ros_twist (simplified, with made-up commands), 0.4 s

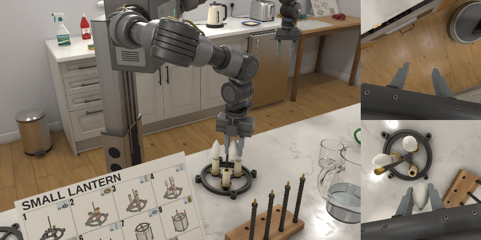R 467 -363 168, 0 0 -100, 99 -11 0, 31. L 589 403 271, 0 0 -100, -99 -13 0, 50. Base. Camera 582 -1282 759, -27 84 -46, 96 29 -2

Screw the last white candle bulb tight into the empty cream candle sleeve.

right_twist: {linear: {x: -0.026, y: 0.028, z: -0.003}, angular: {x: 0.00, y: 0.00, z: 1.28}}
right_gripper: {position: 0.001}
left_twist: {linear: {x: 0.000, y: 0.000, z: 0.000}, angular: {x: 0.00, y: 0.00, z: 0.00}}
left_gripper: {position: 0.050}
cmd_vel: {linear: {x: 0.000, y: 0.000}, angular: {z: 0.000}}
